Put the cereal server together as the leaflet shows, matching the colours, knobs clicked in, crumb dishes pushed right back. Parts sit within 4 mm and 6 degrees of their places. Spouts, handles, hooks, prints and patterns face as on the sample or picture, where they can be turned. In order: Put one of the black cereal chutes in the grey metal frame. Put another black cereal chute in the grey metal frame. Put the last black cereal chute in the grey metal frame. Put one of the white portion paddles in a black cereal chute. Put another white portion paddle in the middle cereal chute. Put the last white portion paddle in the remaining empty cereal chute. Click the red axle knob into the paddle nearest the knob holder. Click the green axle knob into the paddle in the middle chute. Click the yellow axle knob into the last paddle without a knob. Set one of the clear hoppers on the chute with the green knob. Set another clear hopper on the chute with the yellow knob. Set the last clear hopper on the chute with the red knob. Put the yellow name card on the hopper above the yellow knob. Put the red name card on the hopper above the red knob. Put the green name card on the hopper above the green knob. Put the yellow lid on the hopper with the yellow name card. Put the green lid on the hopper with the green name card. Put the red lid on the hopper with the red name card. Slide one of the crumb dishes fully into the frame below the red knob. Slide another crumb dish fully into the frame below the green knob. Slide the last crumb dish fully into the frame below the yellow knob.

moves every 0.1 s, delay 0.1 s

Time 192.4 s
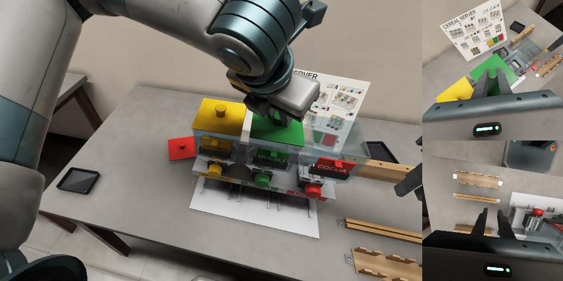C549 R607602302500600500403500524029e663551241 L537574332540582542572500431024e439517350

hold
hold
L499500499500500500518
hold
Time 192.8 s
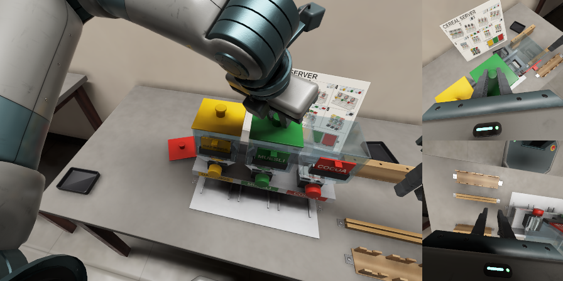C549 R607602302500600500403500524029e663551241 L537575332540581542572500431033e439517350

hold
hold
L498498498
L494491494
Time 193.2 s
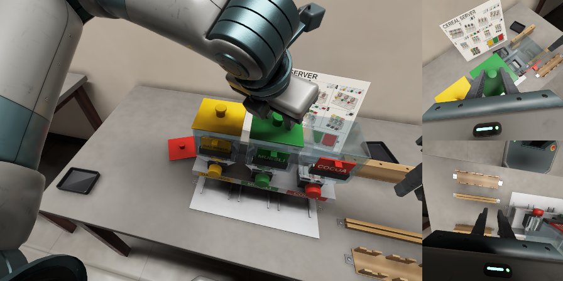C549 R607602302500600500403500524029e663551241 L537575332540581542572500431042e439517350

L490483490499500501500
L485477487495500505500
L483477486489500510500
L484481487482500517500
